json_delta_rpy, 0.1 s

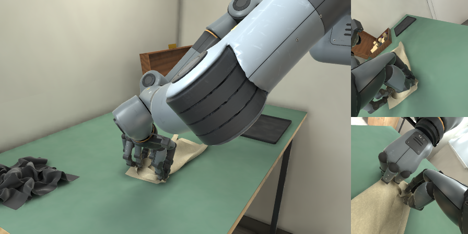R 516 128 808, -1 -3 -100, -6 100 -3, 18, tips 17 32 123, 25 62 126, 6 70 123, -13 41 62. L 430 141 799, -1 -3 -100, -1 100 -3, 0, tips 16 -34 123, 23 -45 123, 6 -46 124, -14 -43 56. Base. Camera 42 745 1224, 48 -81 -34, -85 -52 4

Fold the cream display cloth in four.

{"right": {"position": {"x": -0.2, "y": 2.0, "z": 0.2}, "grip": 0.46, "thumb": {"thumb_x": -0.6, "thumb_y": 2.6, "thumb_z": 0.2}, "index": {"index_x": -0.3, "index_y": -1.1, "index_z": 0.1}}}
